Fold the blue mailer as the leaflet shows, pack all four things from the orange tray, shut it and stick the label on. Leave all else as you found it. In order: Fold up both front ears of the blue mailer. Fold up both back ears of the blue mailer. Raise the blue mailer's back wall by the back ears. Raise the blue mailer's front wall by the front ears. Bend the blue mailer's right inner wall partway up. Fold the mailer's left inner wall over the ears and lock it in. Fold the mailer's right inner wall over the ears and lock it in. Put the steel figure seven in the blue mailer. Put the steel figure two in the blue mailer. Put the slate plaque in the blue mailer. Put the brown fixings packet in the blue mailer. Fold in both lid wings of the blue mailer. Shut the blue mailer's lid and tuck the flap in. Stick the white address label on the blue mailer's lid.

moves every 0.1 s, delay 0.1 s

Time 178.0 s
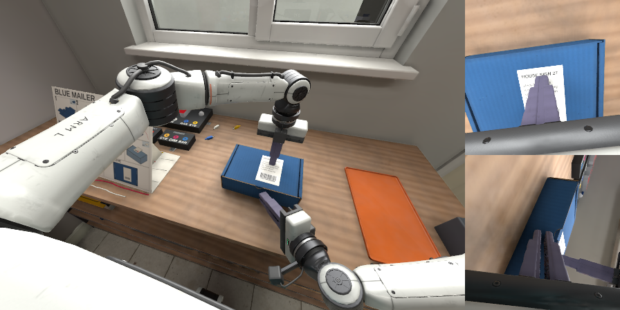C546 R523613316469537588487407535007e612556254 L534606342501600503594500467000e461531320

L489505467
L488505467
L489505469
L493505479
hold
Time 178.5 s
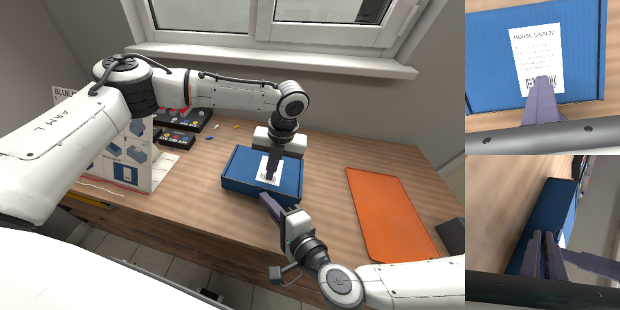C546 R523613316469538588487407535007e612556254 L529607328501600502594500467000e454530322

hold
hold
R507495493503499501505 L497490497
R513491484505497502510 L494476500498500501510e495486499
R517491482504497502500 L489471508500500500508e488484500
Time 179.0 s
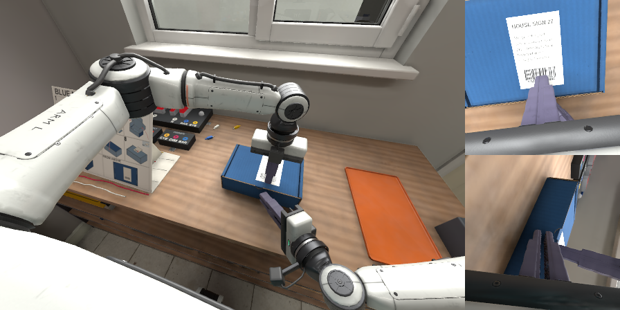C546 R525612314468535588488406533007e616555249 L528604326500600500594500467000e453527321

R521491486503498501516 L480478513500500500515e482489501
R526491488503498501500 L472483519e474491501
R530491488502498501506 L466484523499500500513
R531490488502499501500 L464483524
R530490489502499501505e517491446 L464483524500500501508
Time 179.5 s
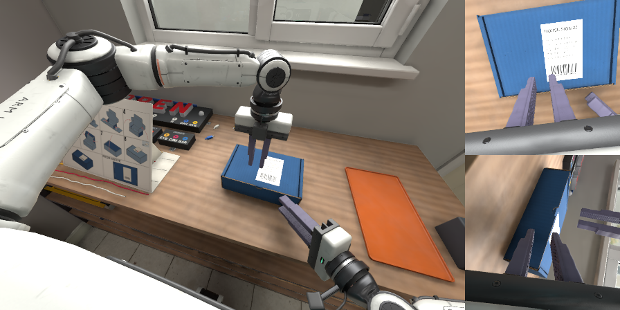C546 R539606306464530588489404527029e627548228 L514592336500600500594500467023e438522322

R530490489502499502500e513497437 L464483524
R531490488503498502506e508496435 L465483524500500500509
R531490488503498501500e503493439 L464484524
R530492489502499500500e499490450 L466485522
R518496493e498494472 L480491514
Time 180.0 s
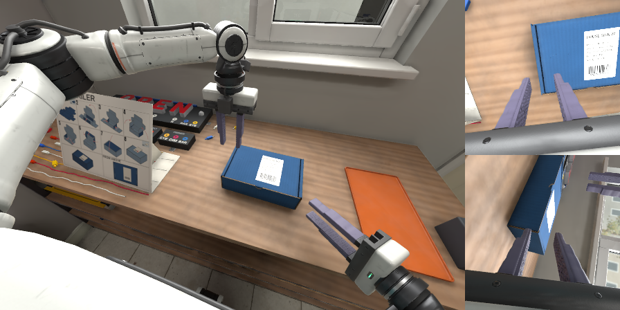C546 R555601300461525589490403523040e630544196 L495583349501600500594499467040e424520320

R506499498 L494497505
hold
R500500501
hold
hold
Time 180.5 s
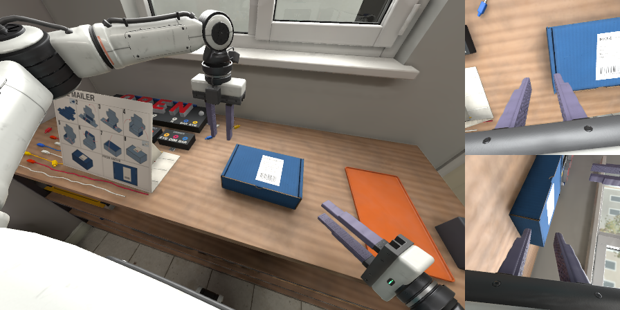C546 R558600298461524589490403522040e630544194 L492581352500600500594500467040e424520320

hold
hold
hold
hold
hold
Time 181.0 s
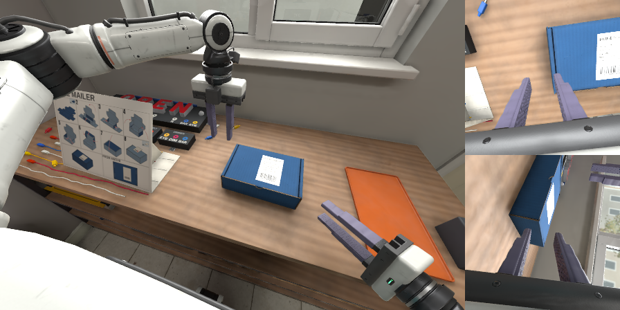C546 R558600298461524589490403522040e630544194 L492581352500600500594500467040e424520320

hold
hold
hold
hold
hold
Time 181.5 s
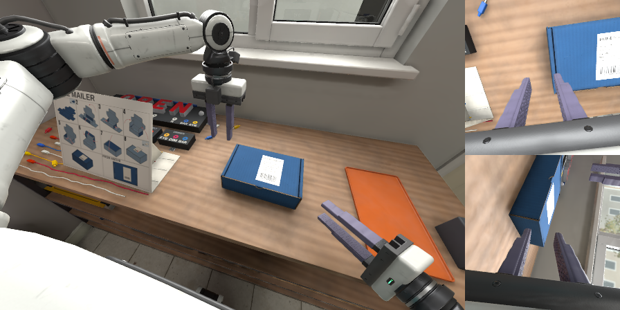C546 R558600298461524589490403522040e630544194 L492581352500600500594500467040e424520320

done
